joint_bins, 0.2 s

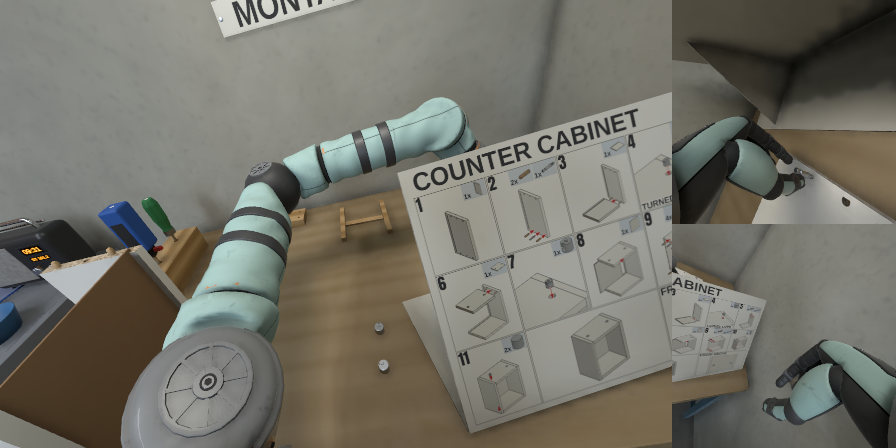R joints 154 62 -80 89 147 -116 93, 458 -85 383, 0 0 -100, 99 17 0, 9, tips 13 24 105, 13 55 106, 5 37 63. L joints 88 81 -61 92 131 -74 -13, 592 280 64, 7 9 -99, -49 87 5, 8, tips 13 -25 105, 13 -54 106, 5 -37 62. Torso joints 142. Base. Head 56 26. Camera 186 77 388, 36 75 -55, 80 -55 -22

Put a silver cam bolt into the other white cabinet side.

128 128 128 128 128 128 128 28 128 128 128 128 128 128 128 128 128 128 128 128 128 128 128 128 24 128 128 128 128 128 128 128 128 128 128 128 128 128 128 128
